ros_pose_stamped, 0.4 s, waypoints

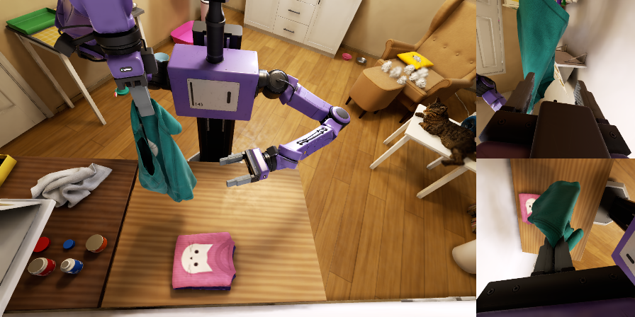R 472 -120 549, 12 9 -99, -94 -30 -14, 7. L 481 65 313, 31 -95 -5, 95 31 0, 69. Base. Camera 817 48 883, -56 8 -82, -1 100 10
right_pose: {position: {x: 0.4716, y: -0.1202, z: 0.5487}, orientation: {x: -0.807, y: 0.587, z: -0.021, w: 0.070}}
right_gripper: {position: 0.0068}
left_pose: {position: {x: 0.4813, y: 0.0655, z: 0.3126}, orientation: {x: 0.424, y: 0.588, z: -0.404, w: 0.558}}
left_gripper: {position: 0.0689}
base: {forward: 0.0000, left: 0.0000, turn_left: 0.000}

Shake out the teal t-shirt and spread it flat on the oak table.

right_pose: {position: {x: 0.4721, y: -0.1203, z: 0.5487}, orientation: {x: -0.807, y: 0.586, z: -0.021, w: 0.070}}
right_gripper: {position: 0.0070}
left_pose: {position: {x: 0.5178, y: 0.0373, z: 0.3181}, orientation: {x: 0.483, y: 0.539, z: -0.458, w: 0.516}}
left_gripper: {position: 0.0667}
